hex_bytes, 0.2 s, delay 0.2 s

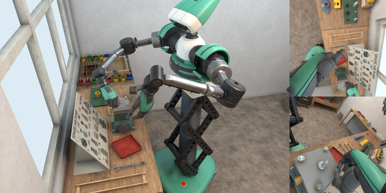R -219 864 1182, 0 100 1, 62 1 -79, 2, tips 18 34 106, 18 58 108, 7 44 70, -10 40 62, -21 39 56. L -83 606 848, -64 41 65, -24 -91 34, 10, tips 69 -88 87, 29 -109 120, 5 -116 127, -18 -110 121, -41 -93 104. Base. Camera 1057, -2 56 83, 100 4 0

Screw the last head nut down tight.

8007F87FF7E9801BDBFFF8008008008008008008008007F28008007F47F97FD7EC800800800800800800E63800800800800800800800800800800800800800800800800800800
